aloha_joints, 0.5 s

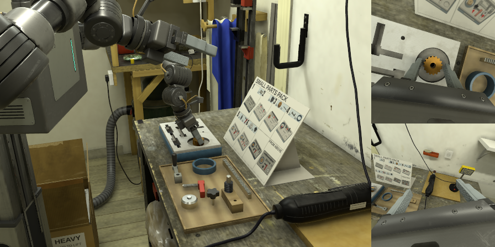R joints 114 60 -74 142 -71 -20 -52, 515 -237 534, 82 37 -43, 53 -78 34, 110. L joints 74 53 -109 112 -55 -44 -19, 486 376 63, 39 15 -91, 35 -94 0, 55. Torso joints 927. Camera 549 -1079 722, -7 92 -38, 100 6 -4
[1.286, 0.924, -1.896, 1.949, -0.966, -0.776, -0.323, 0.50, 1.990, 1.043, -1.287, 2.473, -1.237, -0.345, -0.910, 1.00, 0.927]

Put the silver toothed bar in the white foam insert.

[1.338, 0.920, -1.869, 1.967, -1.013, -0.693, -0.385, 0.28, 1.989, 1.044, -1.287, 2.471, -1.236, -0.345, -0.913, 1.00, 0.927]
